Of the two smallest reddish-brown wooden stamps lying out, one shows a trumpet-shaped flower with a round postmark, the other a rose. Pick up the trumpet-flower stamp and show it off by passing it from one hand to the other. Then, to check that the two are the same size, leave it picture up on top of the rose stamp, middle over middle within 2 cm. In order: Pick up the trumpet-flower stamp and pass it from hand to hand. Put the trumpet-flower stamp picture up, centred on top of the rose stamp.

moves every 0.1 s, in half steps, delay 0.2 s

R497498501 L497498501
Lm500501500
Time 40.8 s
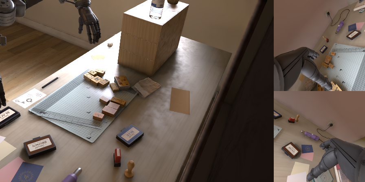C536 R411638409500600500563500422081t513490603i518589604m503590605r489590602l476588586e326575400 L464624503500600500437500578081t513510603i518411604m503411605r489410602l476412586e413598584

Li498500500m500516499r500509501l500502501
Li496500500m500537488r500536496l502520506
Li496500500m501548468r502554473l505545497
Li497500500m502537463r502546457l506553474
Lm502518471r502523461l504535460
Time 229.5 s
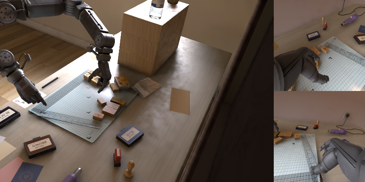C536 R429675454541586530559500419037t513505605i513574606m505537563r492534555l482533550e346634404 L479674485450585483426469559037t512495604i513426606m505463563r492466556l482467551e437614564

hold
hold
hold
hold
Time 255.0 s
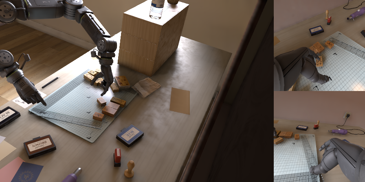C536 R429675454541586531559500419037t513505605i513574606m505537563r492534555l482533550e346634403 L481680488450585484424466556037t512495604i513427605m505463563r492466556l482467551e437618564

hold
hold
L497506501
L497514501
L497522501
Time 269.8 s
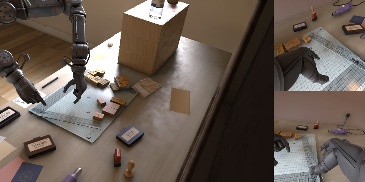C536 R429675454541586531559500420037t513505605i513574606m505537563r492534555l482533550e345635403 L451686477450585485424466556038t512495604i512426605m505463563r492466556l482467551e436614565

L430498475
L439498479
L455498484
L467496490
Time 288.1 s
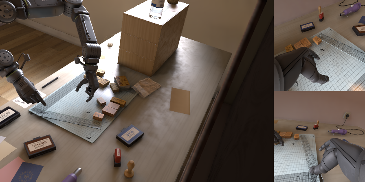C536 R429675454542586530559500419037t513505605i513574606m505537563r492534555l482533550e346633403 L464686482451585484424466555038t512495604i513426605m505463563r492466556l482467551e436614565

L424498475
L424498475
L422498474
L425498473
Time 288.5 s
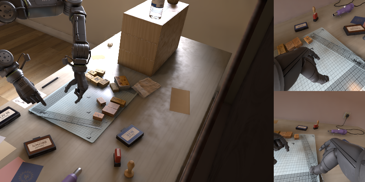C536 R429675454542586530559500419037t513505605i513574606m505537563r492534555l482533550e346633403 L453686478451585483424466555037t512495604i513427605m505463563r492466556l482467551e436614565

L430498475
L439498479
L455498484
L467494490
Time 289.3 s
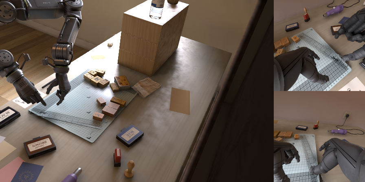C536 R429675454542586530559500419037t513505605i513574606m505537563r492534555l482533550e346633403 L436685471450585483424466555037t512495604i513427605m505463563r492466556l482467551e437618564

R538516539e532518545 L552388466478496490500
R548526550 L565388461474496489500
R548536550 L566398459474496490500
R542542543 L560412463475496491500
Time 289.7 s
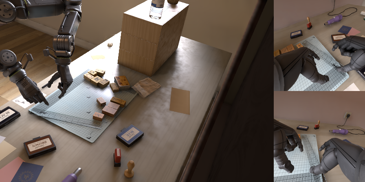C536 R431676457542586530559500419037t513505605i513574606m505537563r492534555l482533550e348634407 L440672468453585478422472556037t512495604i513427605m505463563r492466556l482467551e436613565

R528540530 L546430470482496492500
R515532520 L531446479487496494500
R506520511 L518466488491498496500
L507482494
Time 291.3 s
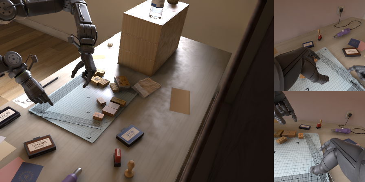C536 R433678459542586530559500419037t513505605i513574606m505537563r492534555l482533550e350636410 L465659472456585471421478558037t512495604i513427605m505463563r492466556l482467551e434610567

L567582567517502506500
R488492492 L553580554517504506500
L536568538
L522554525510502502500
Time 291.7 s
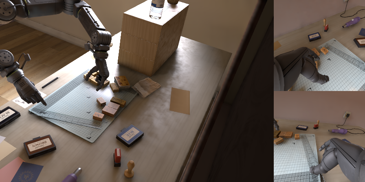C536 R429675455542586531559501419037t513505605i513574606m505537563r492534555l482533550e346634404 L477671484452585479423470556037t512495604i513427605m505463563r492466556l482467551e435612566

L510532513
hold
hold
hold
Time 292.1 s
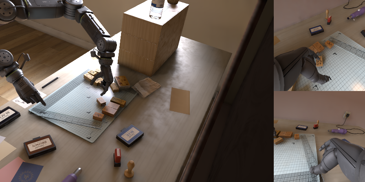C536 R428675454541586531559501419037t513505605i513574606m505537563r492534555l482533550e345634403 L481680488450585484424466555037t512495604i513427605m505463563r492466556l482467551e437617564

L497500501
hold
L497500501
L497506501
L497516501
L497524501
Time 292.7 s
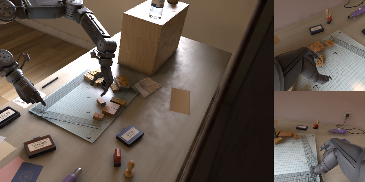C536 R428675454541586531559501419037t513505605i513574606m505537563r492534555l482533550e345634403 L481680489450585485424465555037t512495604i513427605m505463563r492466556l482467551e437618564

L498526499499500497500
L498524499
L497518501
L497512501
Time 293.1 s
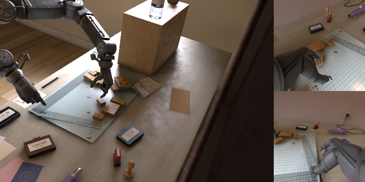C536 R428675454541586531559501419037t513505605i513574606m505537563r492534555l482533550e345634403 L481683489450585484424466555037t512495604i513427605m505463563r492466556l482467551e437619563

L496506500500500500500
L488504497
L478504495
L465504491i499498500
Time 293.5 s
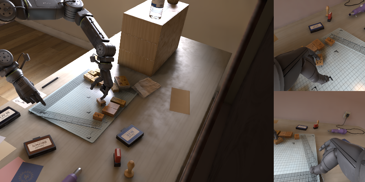C536 R428675454541586531559501419037t513505605i513574606m505537563r492534555l482533550e345634403 L481686488451586484424467556037t512495604i513427605m505463563r492466556l482467551e437619563

L452504485
R498498499 L438504481
L429506477
L426502476
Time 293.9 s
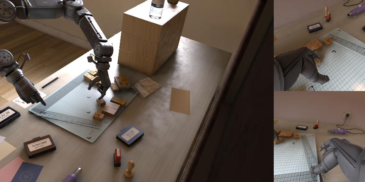C536 R428675454541586531559501419037t513505605i513574606m505537563r492534555l482533550e346634403 L478685487451586484423467555037t512495604i512427605m505463563r492466556l482467551e437618564

L422498474
L422496474i500501500
L423496472i501501500
L423498472
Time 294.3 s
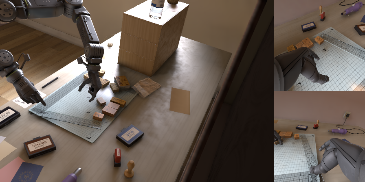C536 R428675454541586531559501419037t513505605i513574606m505537563r492534555l482533550e346634403 L467687483451586484424466555038t512495604i512426605m505463563r492466556l482467551e436615565

L423498472
L424498475
L424498475
L422498474
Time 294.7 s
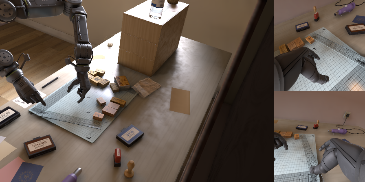C536 R428675454541586531559501419037t513505605i513574606m505537563r492534555l482533550e346634403 L455686479451586484424466555037t512495604i513427605m505463563r492466556l482467551e436614565

L425500473
L430500475
L441500480
L455498484
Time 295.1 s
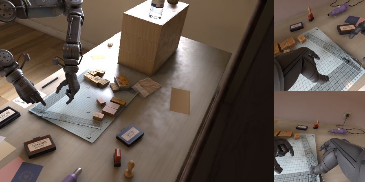C536 R428675454541586531559501419037t513505605i513574606m505537563r492534555l482533550e346634403 L444686474451586484424466555037t512495604i513427605m505463563r492466556l482467551e436616565

L467494490
L482476492
R499500502 L494452493498500499500
R509502510 L515422487493498497500
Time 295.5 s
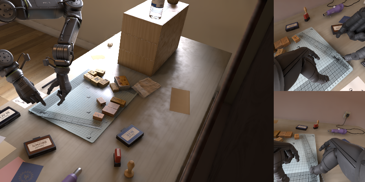C536 R428675454541586531559501419037t513505605i513574606m505537563r492534555l482533550e346634403 L436686472451586484424466555037t512495604i513427605m505463563r492466556l482467551e437618564

R521506522 L534398478484498493500
R538516537498500499500 L552388466478496490500
R549526548 L564388461474496489500
R549536546 L566398459474496490500
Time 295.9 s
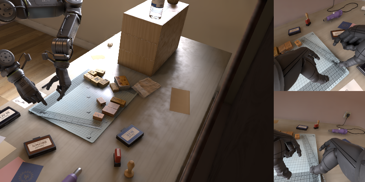C536 R430675455541586531559501419037t513505605i513574606m505537563r492534555l482533550e347634405 L438677470452586481423469556037t512495604i513427605m505463563r492466556l482467551e436615565

R543540541 L558412463477496492500
R529540528 L546430470482496492500
R518534519 L531446479487496494500
L516466488491498496500
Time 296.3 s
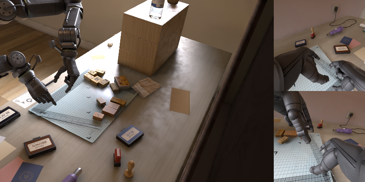C536 R437680462541586530559500419037t513505605i513574606m505537563r492534555l482533550e353636413 L448661463457585469421481558037t512495604i513427605m505463563r492466556l482467551e436613565

L507482494
hold
R497500501
hold
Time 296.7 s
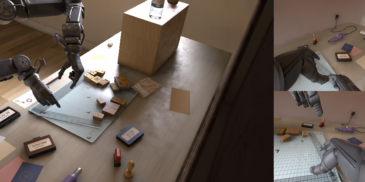C536 R440685465541586530559500419037t513505605i513574606m505537563r492534555l482533550e354638417 L452654461460584464419486557037t512495604i513427605m505463563r492466556l482467551e436614564

hold
R489488495 L511502514502500501500
R482474487 L530510531505502502500
R467462472 L555522553511502505500
R453456459e468486449 L573534572515502507500
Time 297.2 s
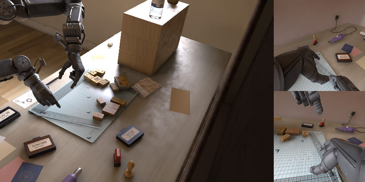C536 R439685465541586530559500419037t513505605i513574606m505537563r492534555l482533550e354638417 L453654461460584464419486557037t512495604i513427605m505463563r492466556l482467551e436614565

R448458455 L584544581517502506500
R450464456 L587554585519504506500
R459472464 L585566584519504506500
R468478473 L580576580518504508500
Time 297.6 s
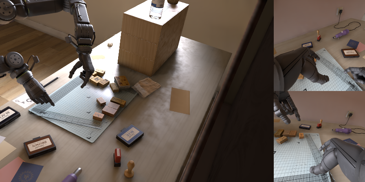C536 R434679459542586530559500419037t513505605i513574606m505537563r492534555l482533550e350636410 L463659470456585470421480557037t512495604i513427605m505463563r492466556l482467551e434610567

R480486482 L567580567516502507500
L553578554515502505500
L536568538512502503500
L521554522508502501500
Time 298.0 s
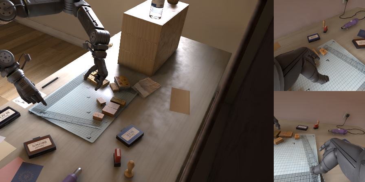C536 R429675454542586530559500419037t513505605i513574606m505537563r492534555l482533550e346634404 L476670483452585478423471557037t512495604i513427605m505463563r492466556l482467551e435612566

R497498501 L510534513
hold
L501504503503500499500
hold
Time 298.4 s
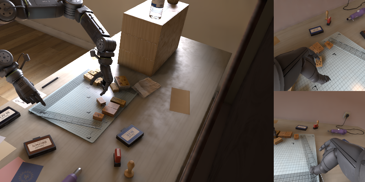C536 R428675454542586530559500419037t513505605i513574606m505537563r492534555l482533550e345634403 L481679488450585483424466556037t512495604i513427605m505463563r492466556l482467551e437617564

hold
hold
L496506500
L496516500
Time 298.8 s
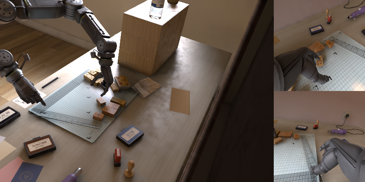C536 R428675454542586530559500419037t513505605i513574606m505537563r492534555l482533550e345634403 L481680488450585484424466556037t512495604i513427605m505463563r492466556l482467551e437618564

L496524500
L497526501
L497524501
L497520501
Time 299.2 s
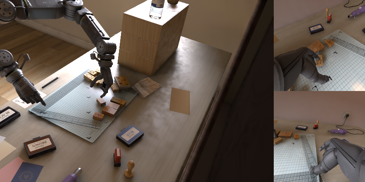C536 R428675454542586530559500419037t513505605i513574606m505537563r492534555l482533550e345634403 L481683488450585484424466556037t512495604i513427605m505463563r492466556l482467551e437618563

L497512501
hold
L487504499
L478504495i499499500
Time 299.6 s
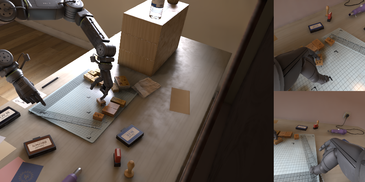C536 R428675454542586530559500419037t513505605i513574606m505537563r492534555l482533550e345634403 L481686488450585484424466556037t512495604i513427605m505463563r492466556l482467551e437620563

L465504491
L452504485i499498500
L438504481
L427504476
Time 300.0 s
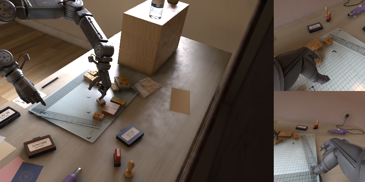C536 R428675454542586530559500419037t513505605i513574606m505537563r492534555l482533550e345634403 L479686487451586484424467555037t512495604i513427605m505463563r492466556l482467551e437619563

L426500476
L422496474
L422496474i500501500
L422498474
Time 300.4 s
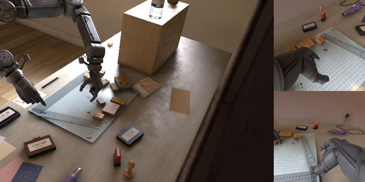C536 R428675454541586530559500419037t513505605i513574606m505537563r492534555l482533550e345634403 L468686484451585484424466555038t512495604i512426605m505463563r492466556l482467551e436616565

L422498474
L423498472
L425498473
L425498473
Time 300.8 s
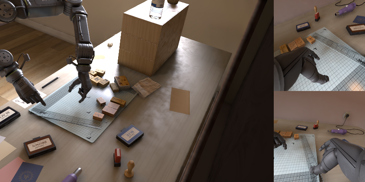C536 R428675454542586530559500419037t513505605i513574606m505537563r492534555l482533550e345634403 L457686479450585484424466555037t512495604i512427605m505463563r492466556l482467551e436614565

L425498473
L425498473
L430498475
L439498479
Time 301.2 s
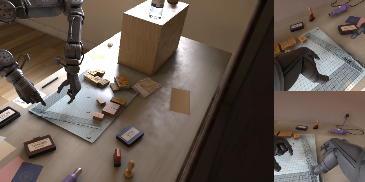C536 R428675454542586530559500419037t513505605i513574606m505537563r492534555l482533550e345634403 L445686475450585484424466555037t512495604i512427605m505463563r492466556l482467551e436615565

L454498486
L467496490
L481478494
R499500502 L494452493498500499500
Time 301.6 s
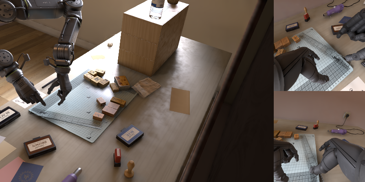C536 R428675454542586530559500419037t513505605i513574606m505537563r492534555l482533550e345634403 L436686472450585484424466555037t512495604i512427605m505463563r492466556l482467551e437618564

R509502510 L515420487493498497500
R521506522 L534398478484498493500
R538516539 L552388466478496490500
R550526549499502497500 L565388461474496490500
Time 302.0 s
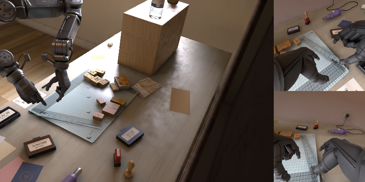C536 R429675455541586530559500419037t513505605i513574606m505537563r492534555l482533550e346634404 L437679470451585482423468556037t512495604i512427605m505463563r492466556l482467551e436616564

R550536549 L566398459474496490500
R542540543 L560412463475496491500
R528540530 L546430470482496492500
R516532518 L531446479487496494500
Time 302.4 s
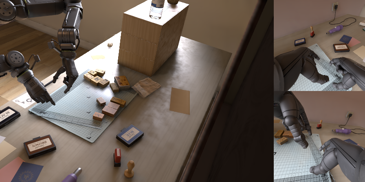C536 R436679462542586530558500419037t513505605i513574606m505537563r492534555l482533550e352636412 L447662464456585470421479558037t512495604i512427605m505463563r492466556l482467551e436613565

R507522510 L516466488
L508482492495500498500
R499504502
L500498500498500499500
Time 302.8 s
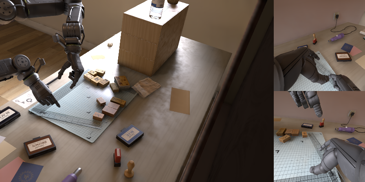C536 R440684465542586529558499419037t513505605i513574606m505537563r492534555l482533550e354639417 L452654461459584464419485557037t512495604i512427605m505463563r492466556l482467551e436614564

L497498501
hold
R496496500 L499498502
R489486495 L511504514504500502500
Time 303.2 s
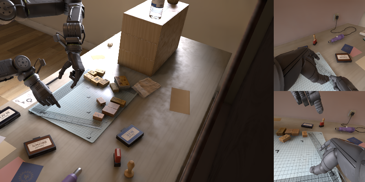C536 R440685465543586529558499419037t513505605i513574606m505537563r492534555l482533550e354639417 L453654460459584463419486558037t512495604i512427605m505463563r492466556l482467551e436614564

R482474487 L530510531507500503500
R467462472 L553522554512502503500
R454456460 L573532572515502505500
R448458455 L583544583517504506500
